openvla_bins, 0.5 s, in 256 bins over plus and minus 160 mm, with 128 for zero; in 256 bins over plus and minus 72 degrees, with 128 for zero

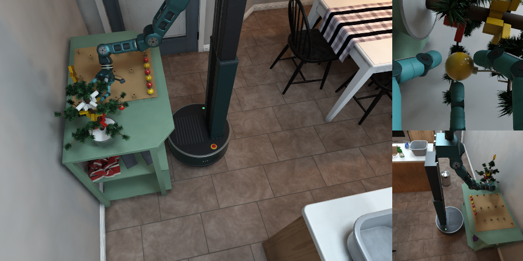R -506 -178 1337, -24 91 -33, -36 -39 -84, 45, tips 0 -31 152, 27 15 152, -26 15 152. Base. Camera 2048, 2 -53 -85

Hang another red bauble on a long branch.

135 102 137 128 128 128 78 128 128 128 128 128 128 128 128 128 128 128 128
